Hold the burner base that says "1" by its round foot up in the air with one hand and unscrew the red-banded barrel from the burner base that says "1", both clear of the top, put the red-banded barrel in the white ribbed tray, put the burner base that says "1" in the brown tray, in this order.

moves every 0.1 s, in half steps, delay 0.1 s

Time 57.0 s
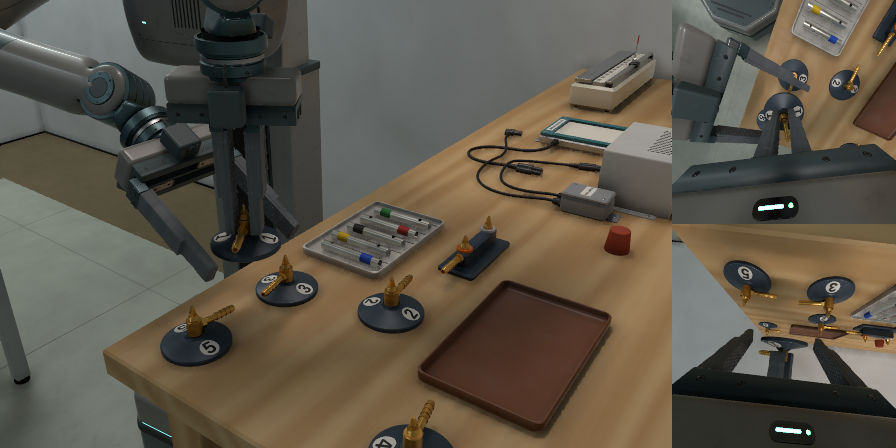C527 R478588407566550444565500576112e362539487 L475582409499600501600501492016e549494447

R450484545 L562492472
R435480558 L585492465
R428478563 L604496468
R437480557 L617500474
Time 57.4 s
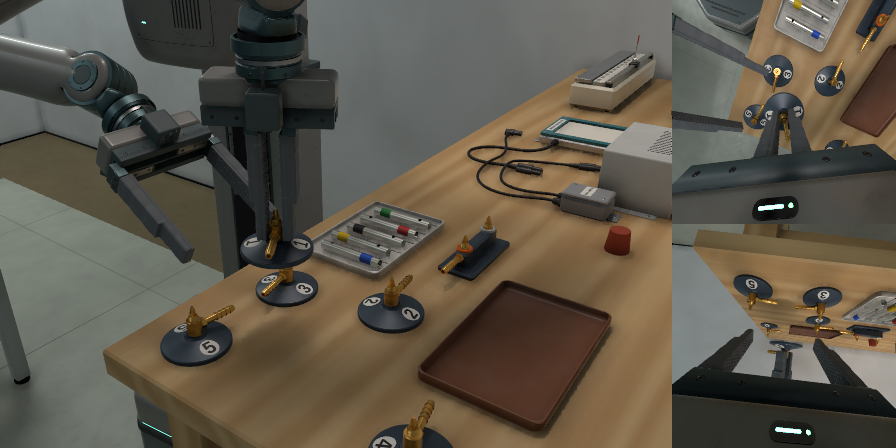C527 R470586414566550444565500576112e352540490 L487582403498600501600502492016e555497451

R451484543 L622506481
R470490530500498500500 L626508483499498497500
L627510485
L627510485497500496500
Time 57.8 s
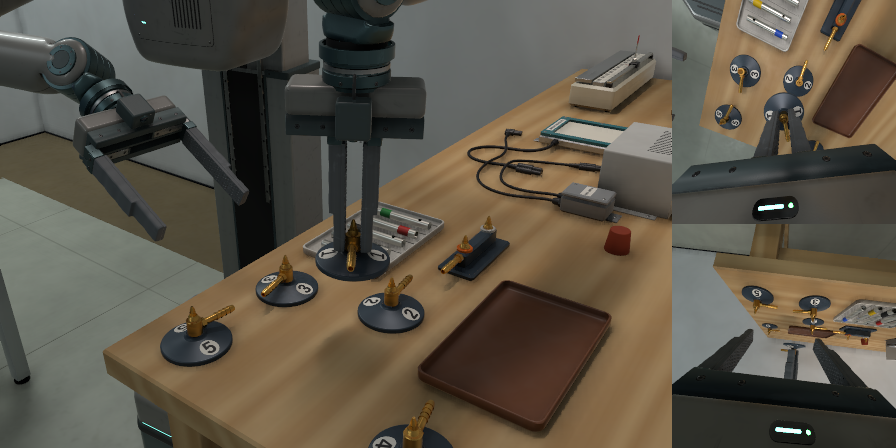C527 R462583421566550444565500576112e341540494 L508583399498600501600502492016e566506460

L626510487
L622510485
L620514486
L608526487
